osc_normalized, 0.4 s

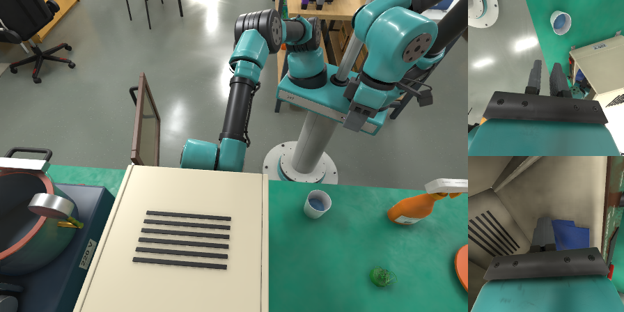R 931 -159 958, 68 15 -72, -71 -14 -69, 0. L 566 95 1156, 18 0 -98, 98 3 18, 19. Camera 1048 53 1587, -49 -28 -83, -51 86 0

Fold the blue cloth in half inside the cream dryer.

[-0.070, -0.054, 0.145, -0.026, 0.103, -0.028, 1.00, 0.000, 0.000, 0.000, 0.000, 0.000, 0.000, 0.60]
